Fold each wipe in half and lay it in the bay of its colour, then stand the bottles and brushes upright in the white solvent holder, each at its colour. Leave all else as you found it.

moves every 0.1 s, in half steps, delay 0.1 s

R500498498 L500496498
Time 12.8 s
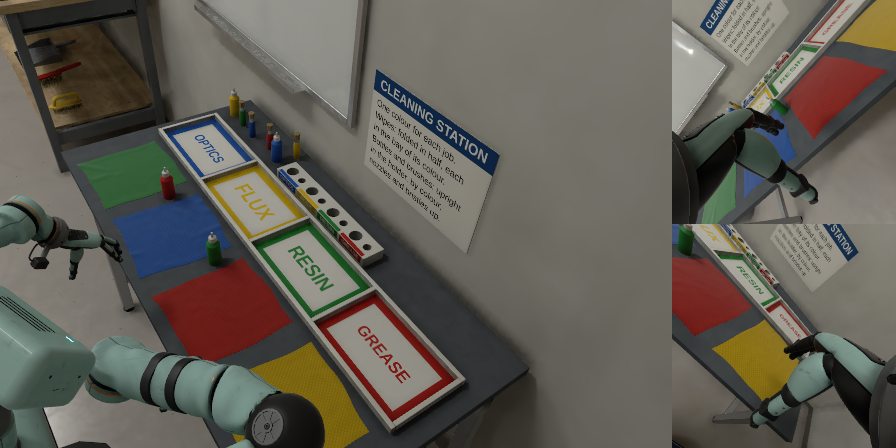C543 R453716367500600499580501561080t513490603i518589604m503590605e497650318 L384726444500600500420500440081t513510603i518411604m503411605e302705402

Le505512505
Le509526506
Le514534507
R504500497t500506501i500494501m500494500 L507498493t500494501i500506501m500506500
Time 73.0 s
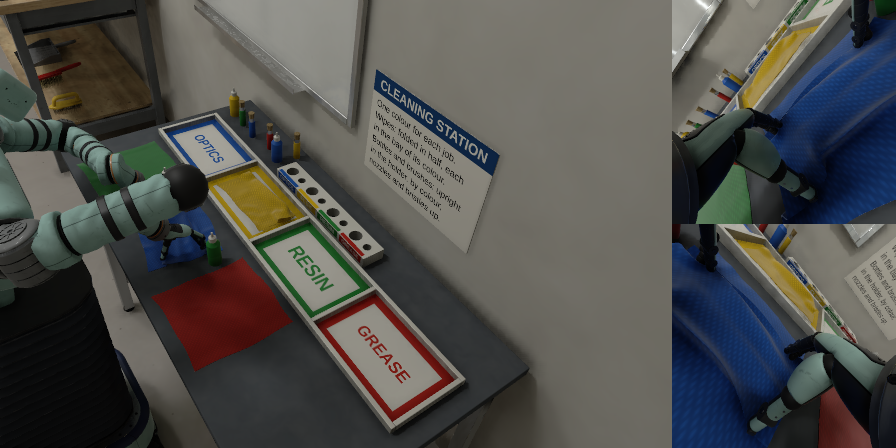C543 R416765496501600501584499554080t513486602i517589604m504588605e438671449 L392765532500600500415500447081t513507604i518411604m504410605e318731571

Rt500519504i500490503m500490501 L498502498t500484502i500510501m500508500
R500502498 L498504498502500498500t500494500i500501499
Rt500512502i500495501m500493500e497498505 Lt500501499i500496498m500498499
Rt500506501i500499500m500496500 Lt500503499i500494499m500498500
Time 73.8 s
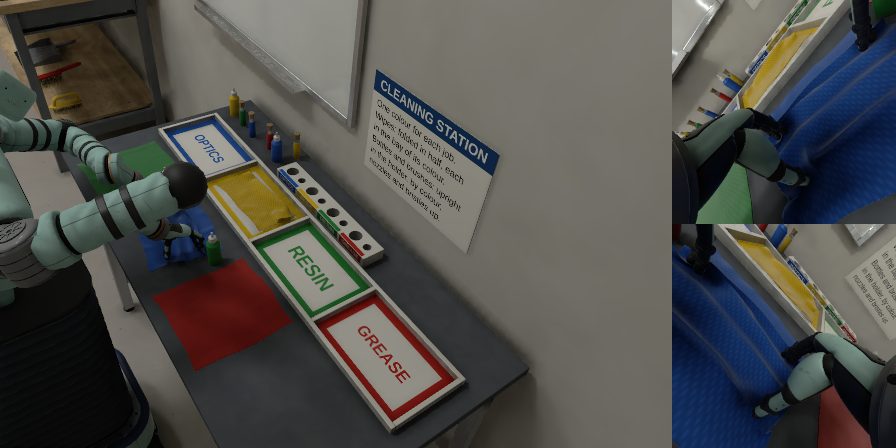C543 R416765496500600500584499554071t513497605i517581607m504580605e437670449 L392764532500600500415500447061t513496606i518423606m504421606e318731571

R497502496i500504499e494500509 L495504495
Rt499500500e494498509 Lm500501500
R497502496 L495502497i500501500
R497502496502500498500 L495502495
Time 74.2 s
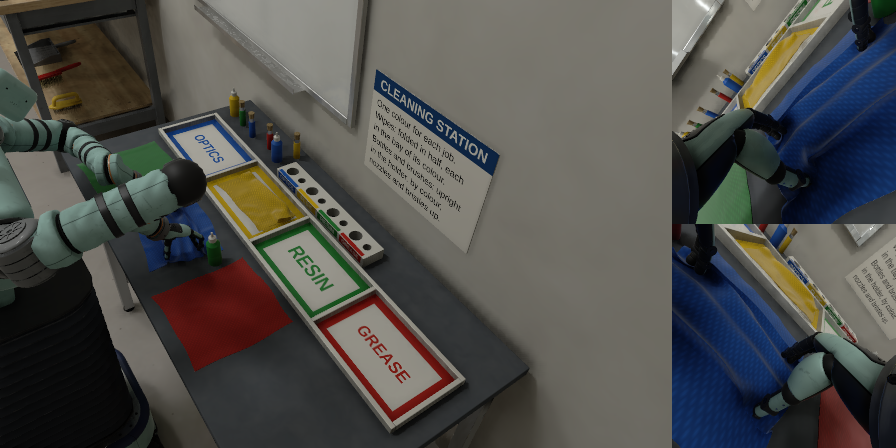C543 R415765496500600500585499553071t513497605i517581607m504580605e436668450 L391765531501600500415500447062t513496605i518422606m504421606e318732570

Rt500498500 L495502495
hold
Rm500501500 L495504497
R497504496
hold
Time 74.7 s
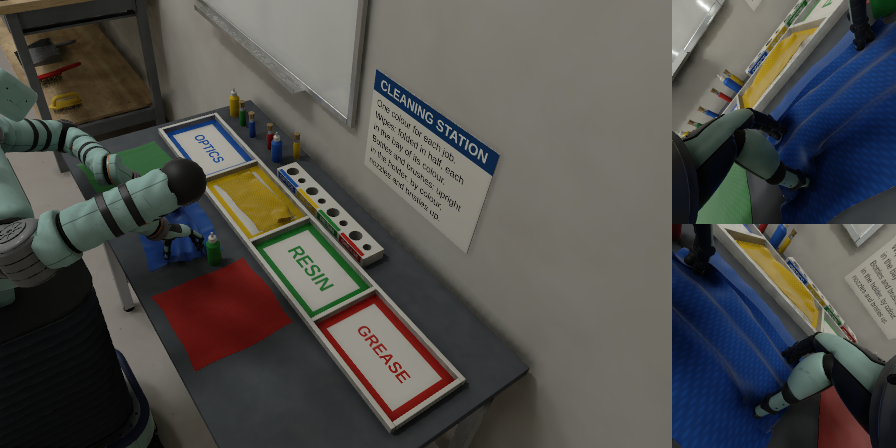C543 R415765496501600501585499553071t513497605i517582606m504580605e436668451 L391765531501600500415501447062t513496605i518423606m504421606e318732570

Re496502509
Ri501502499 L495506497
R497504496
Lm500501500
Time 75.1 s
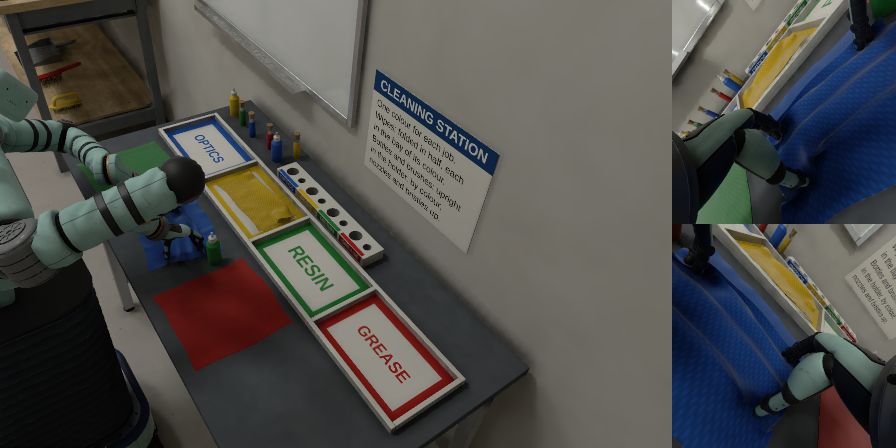C543 R415765496501600501585499553071t513497605i518582606m504580605e436668451 L391765531501600500415501447061t513496605i518423606m504421606e318732571

Ri500503499
Rt499499500i500502499m500499500 L497504496t500503500i500501500m500502500
R497494496t500511502i500495501m500495500 L497496496t500491500i500509500m500506499
R497482496t500526500i499485501m500490499 L495482497502500498500t501476498i499518500m500511499
R498468500t501541496i499476500m500486499 L496468501t503461491i499527496m500515498
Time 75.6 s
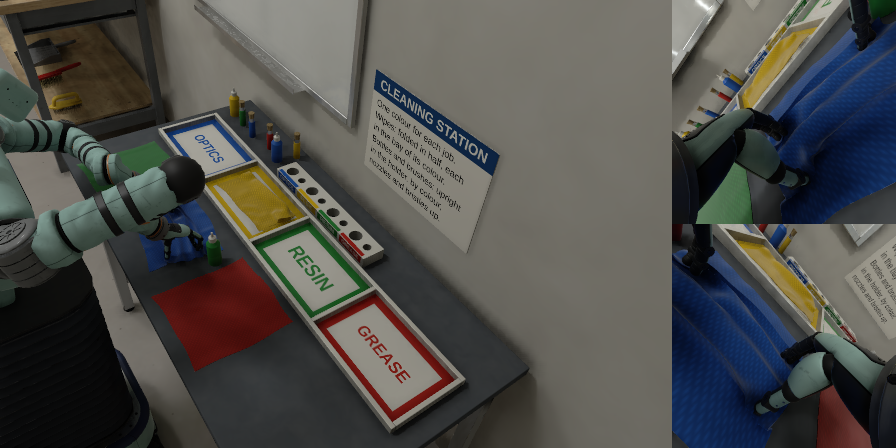C543 R415764495501600501585499553061t513503607i518576608m504577605e436667451 L391764531500600500415500447053t513492605i518428606m504425605e318732571

R496460503t502533494i499481498 L498460502t503463486i500527492m500519496
R491462506500504498500t499486499i501507498m500499501 L502460510t499512501i501495500m500504501
R488466511500510498500t499486500i501504497m500493500 L504466518502502500500
R490478510502508500500t499483500i501507498m500498500 L503476516
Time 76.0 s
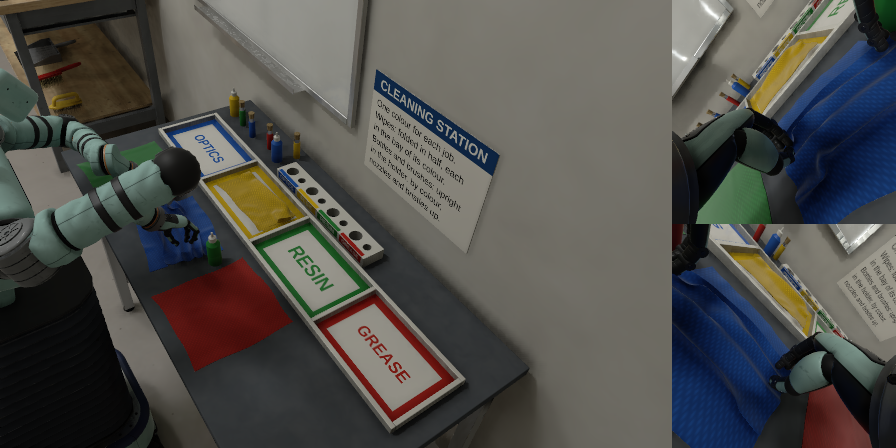C543 R414756496502600501586498551027t514525605i517561607m504567605e434662450 L391756533502600501415502447014t514469601i518445604m504439604e319728572

R495490505500504500500m500498500 L502490508500502500500
L500496500
Lt500501500
R497498496t500497500i500502500m500502500 Lt500501500i500499500m500498500
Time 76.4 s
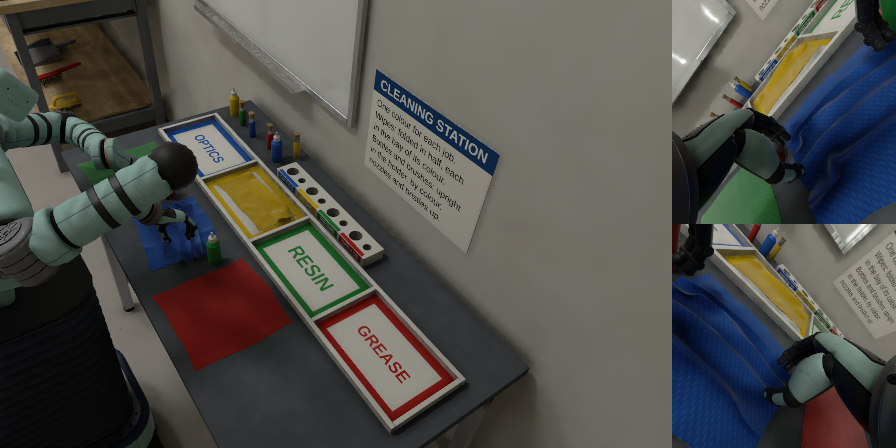C543 R413754498502600501587498549036t513515604i518564605m504564605e433660451 L391754535502600501415502448037t512485604i518436605m504436605e318726574

R493498493t500496500i500504500m500504500 L493498495t500503500i500496500m500496500
R487498488500502500500 L484498493500498500500
R478498484i500502500 L476498491t500503500
R474500481500502500500 L471500485500498500500
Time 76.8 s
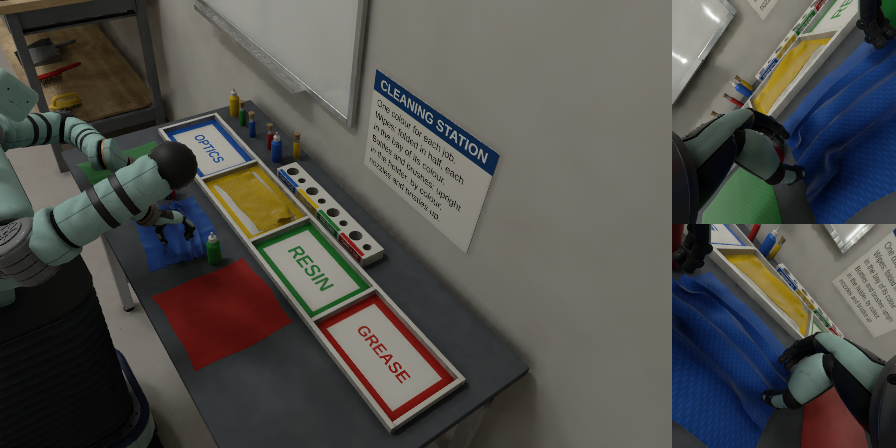C543 R411754496502600501588498548043t513512604i518567605m504567605e432660452 L389754534502600501415502447042t512488604i518433605m504433605e318726574

R471504479500502502500 L469502486500496500500
R473508479500502502500 L471506487
R480516484 L479516488
R485524489 L486524491
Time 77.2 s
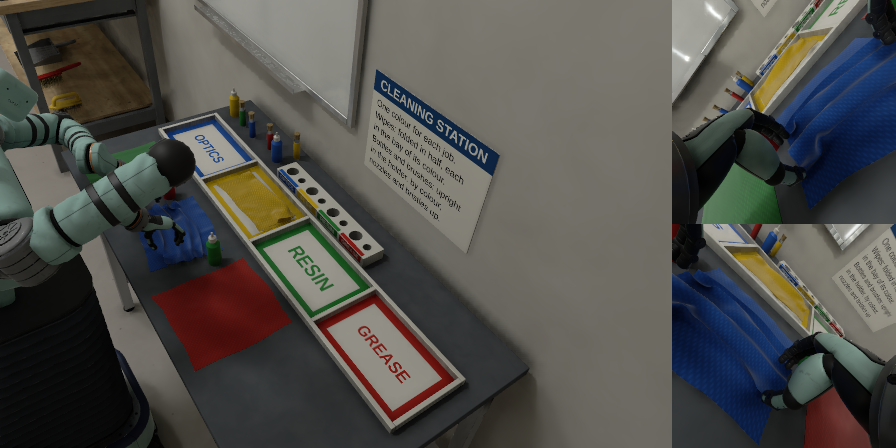C543 R406756492501600501588498547043t513512604i518567605m504568605e431661455 L383756531502600501416502446044t512489604i518432605m504432605e315727574

R493526493 L493526495
R495524497 L497524496
R497520496 L500520498
R499516496 L498516498
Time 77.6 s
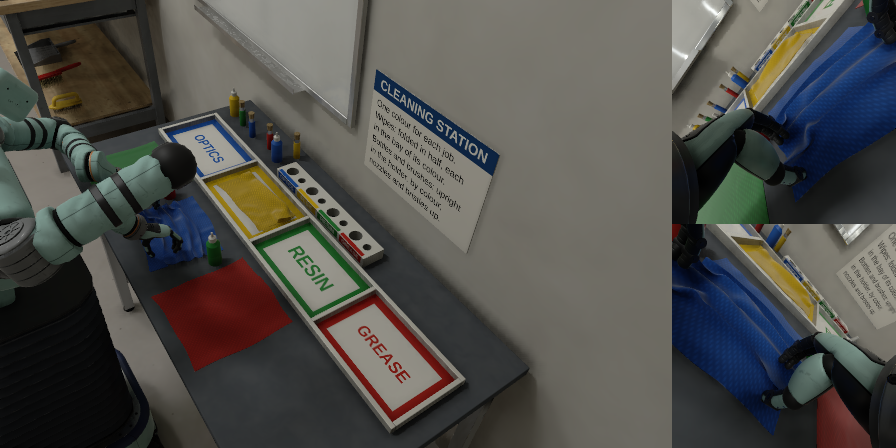C543 R404762491501600501588498547043t513512604i518567605m504568605e430666459 L382762531502600501416502446044t512489604i518432605m504432605e312731572

R500512498 L498510498
R500508498 L500506498
hold
R500500498 L500500498
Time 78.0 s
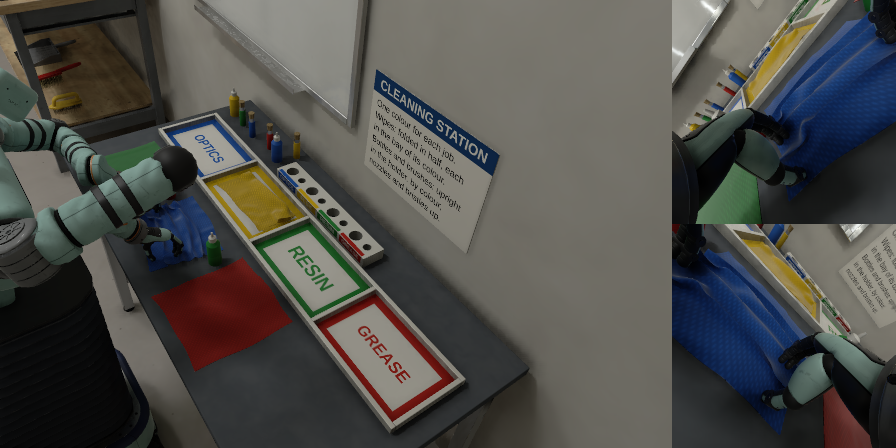C543 R404765491501600501588498547043t513512604i518567605m504568605e430668460 L381765531502600501416502446044t512489604i518432605m504432605e311732572

Rt500499501
Lt501500500
Rt500503501i500497500m500497500 Lt501496500i500503500m500503500
Rt500505500i500495500m500495500 Lt501494500i500505500m500505500
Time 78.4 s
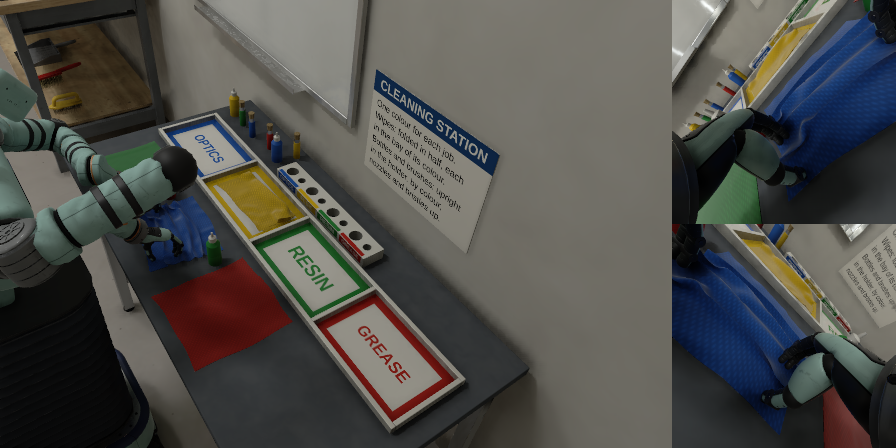C543 R404765491501600501588499547043t513512605i518567605m504568605e430668460 L381765531502600501416502446044t512489604i518432605m504432605e311732572

Ri500495500 Lm500505500
Rt500505500i500495500m500495500 Li500505500m500505500
Ri500495500m500495500 Li500505500m500505500
Rt500505500i500495500m500495500 Lm500505500
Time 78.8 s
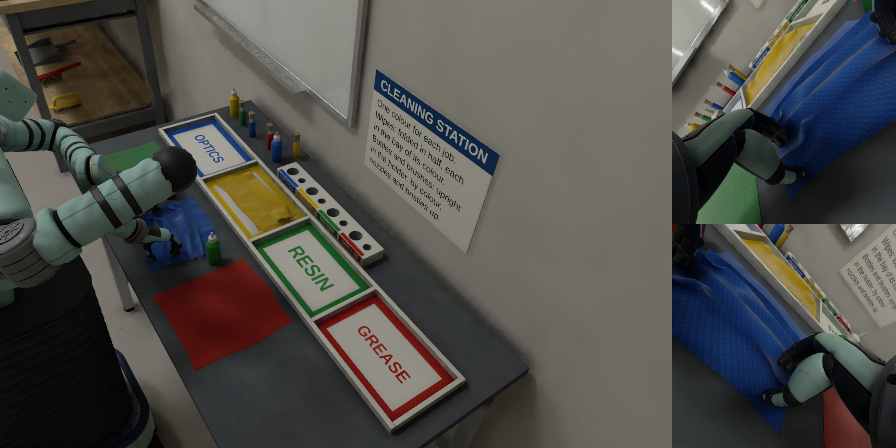C543 R404765491501600501588499547036t513513605i518561605m504562605e430668460 L381765531501600501416502446037t512488604i518439605m504438605e311732572

Rt500506500i500495500m500495500 Lt501499500i500504500m500506500
Ri500495500m500495500 Li500504500m500506500
Rt500502499i500495500m500495500 Li500504500m500506500
Ri500495500m500495500 Li500504500m500506499
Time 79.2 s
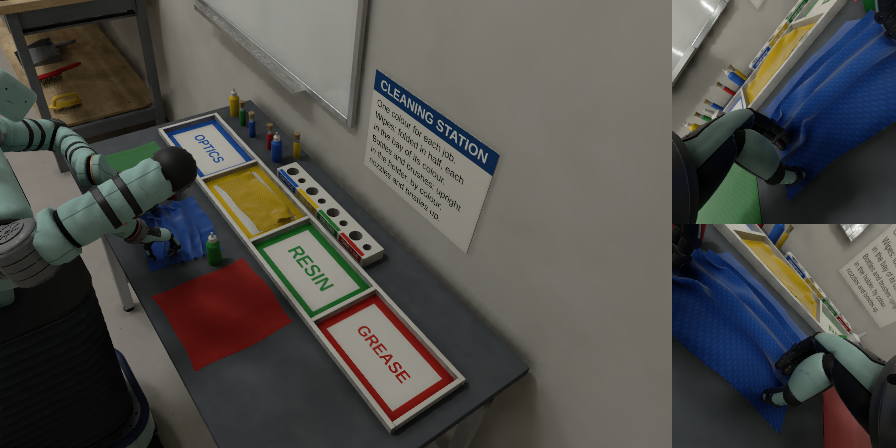C543 R404765491501600501588499547029t513513605i518555605m504555605e430668460 L381765531502600501416502446033t512489605i518444605m504443606e311732572

Ri500494500m500495500 Li500504500m500507499
Ri500494500m500495500 Li500504500m500501499
Ri500497500m500497500 Li500505500
Rt501518497i499489496m500496498 Li500505500
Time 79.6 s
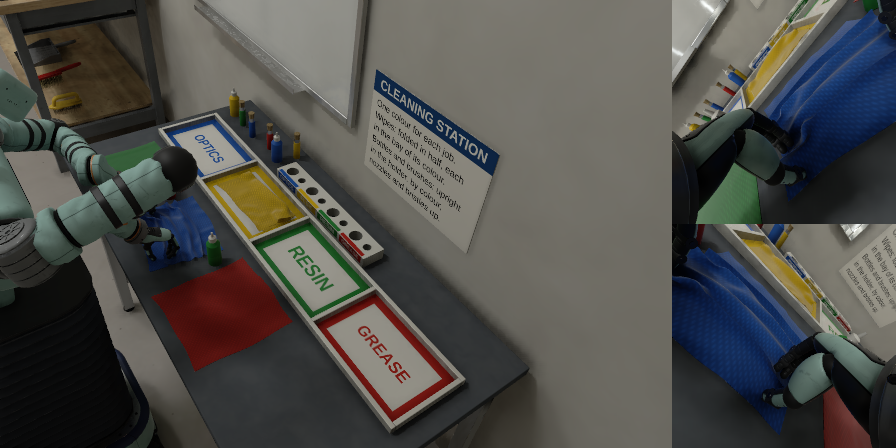C543 R404765491501600501588499547024t513513604i518550606m504549605e430668460 L381765531502600501416502446028t512489604i518448605m504447605e311732572

Rt503532491i499480491m500491496 Lt501491499i500503499m500502500
Rt504539484i499475486m500488494 Lt502475495i499511495m500508498
Ri499482490m500489495 Lt504462487i499519490m500513495
Rt504524487i499481490m501492497 Lt504462484i499520489m500513494
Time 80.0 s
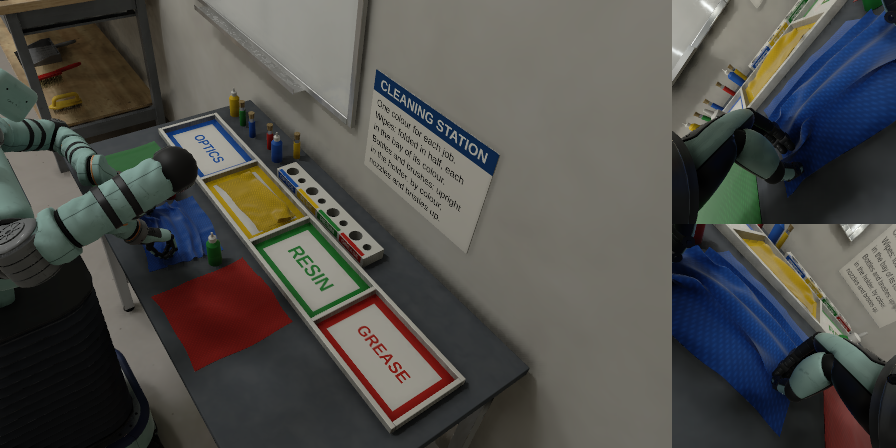C543 R404765491501600501588498547000t512534600i516539602m503539601e430669460 L381765531501600501416501446008t513475603i517458602m504451604e311732572

Rt505522488i498480489 Li499517491m500510496
Rt505522488i498479488m502493498 Lt504473486i500518491m500507498
Rt502494505i500509503m501509504 Lt504472486i499520490m501506498
Rt502495505i501510503 Lt504470484i498521489m501508497
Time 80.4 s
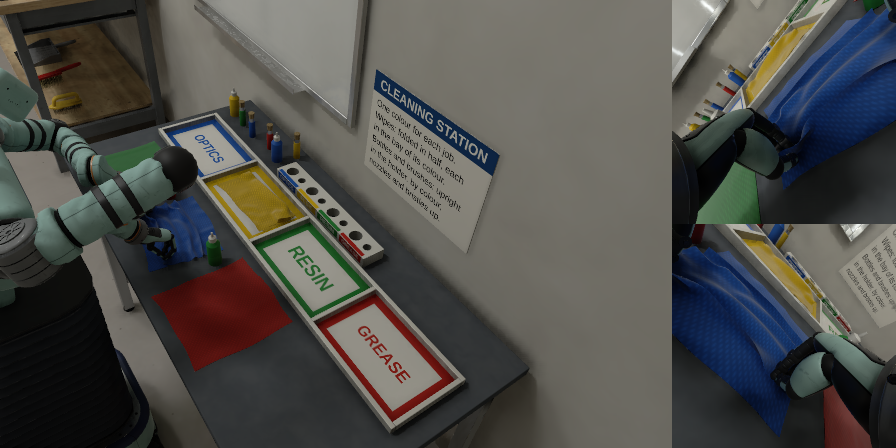C543 R404765491501600501588498547000t511537600i517537603m503538602e430669460 L382765531502600501416502446000t513471602i517459603m503460601e310733572

Ri500508502 Li498522489m501508497
Ri500507501 L500498498t504468482i497523487m500509496
Rt501499500m500503501 Lt504466482i497523487m499510496
Ri500505501 Lt504465481i497524485
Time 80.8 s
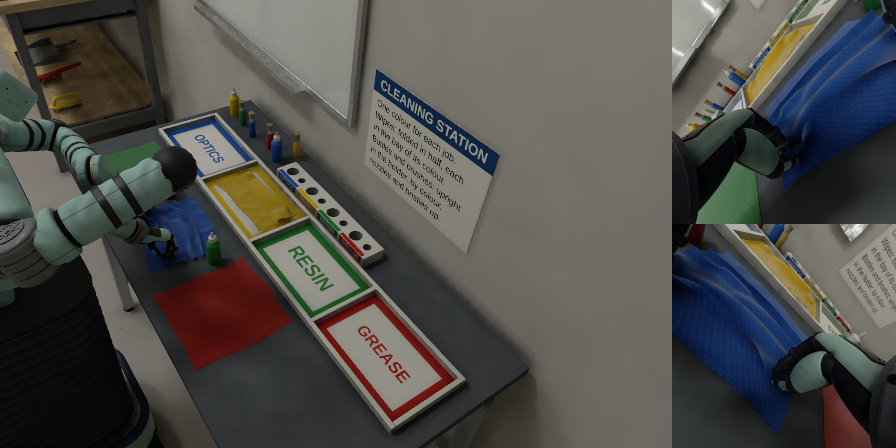C543 R404765491501600501588498547001t512533605i517546605m504546605e430668460 L382765531502600501416502446000t513472603i518461604m504462602e311732572

Li496524485m501510495
Rt502499500m500502501 Lt505463480i496524484
R500496498t502494500i500506500m500507501 Lt504467484i496521487m501509495
R498490498502500498500t502487500i500513500m500514501 Lt503473489i497516491m501507497
R498486498503500495500t500484500i500515499m500517500 Lt501480493i498512494m500504498
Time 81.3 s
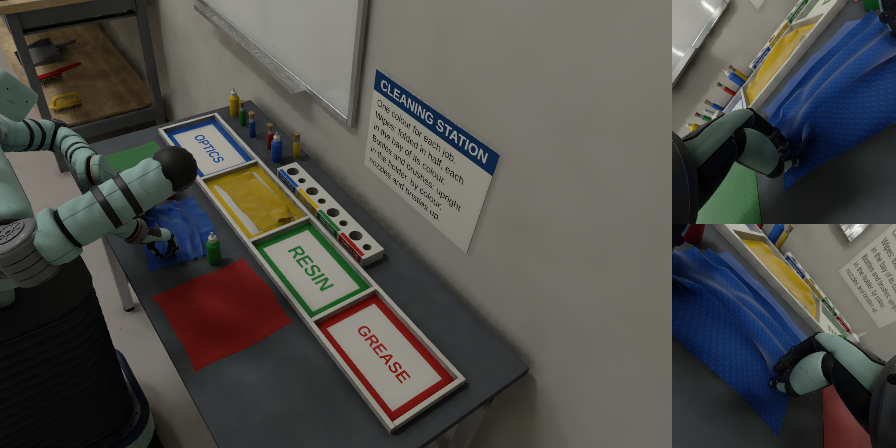C543 R404764491502600501588498547009t513529604i517552606m504551606e430668460 L382765531502600501416502446000t513473604i518462604m504463603e311732572

R498486498503500495500t499483500i500515499m500516499 Lt500486497i499507497m501502500
R498488498501500496500i500509500 Lt500489498i499506498m501501500
R498492498501500496500m500504500 Lt500491498i499504498m501501500
Rm500501500 Lt500493499i498503499m500501500
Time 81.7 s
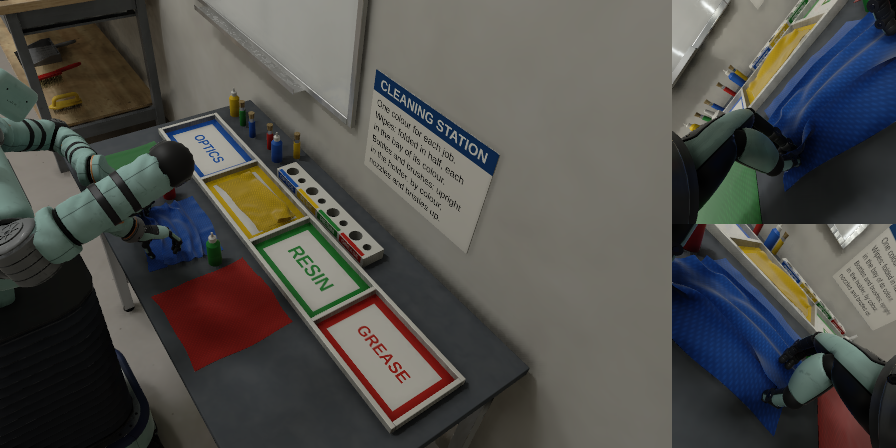C543 R404762491505600503588494547044t513512604i518568605m504568605e428666461 L382764531502600501416502446000t514474605i519462604m504462605e311732572

R500496498502500498500
Lt500494499i499502499
R498498498 Li500502499
R500500500 Lt500495499m500501500
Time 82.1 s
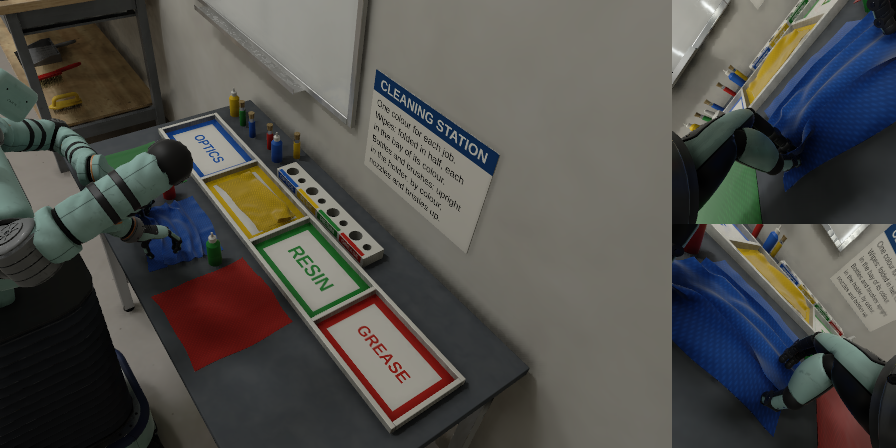C543 R404762491506600504588493547046t513510604i518568605m504568605e428666462 L382764531502600501416502446000t513474605i517461604m503462605e311732572

R500502500
R500502498
R500504498e497500505
R500504498e497500505 Lt499495499
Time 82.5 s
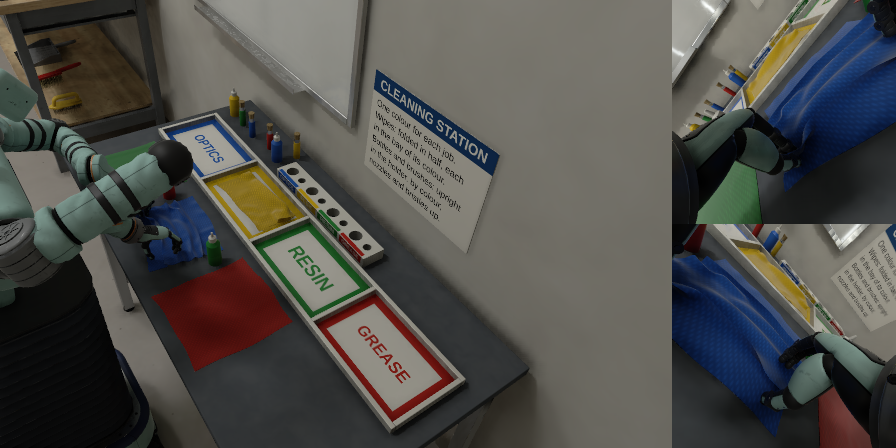C543 R404763491506600503588493547046t513510604i518568605m504568605e427667463 L382764531502600501416502446000t513474605i518462604m503462605e311732572

R498504498e493502507
R498506498e495502507 Li500501500
R500506500e499500504
R500504500e497502505
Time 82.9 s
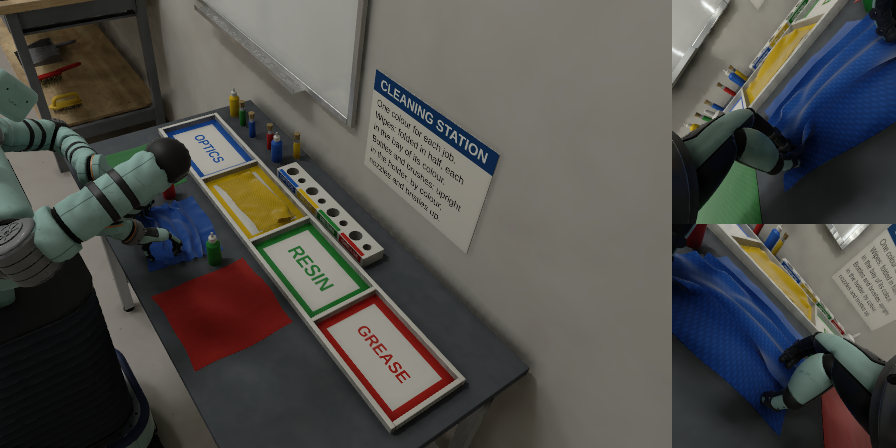C543 R404764491506600504588493547046t512510604i518568605m504568605e426667465 L382764531502600501416502446000t513474605i518461604m503462605e311732572

R500506498e501502504
Re499506504
hold
Rt501500501
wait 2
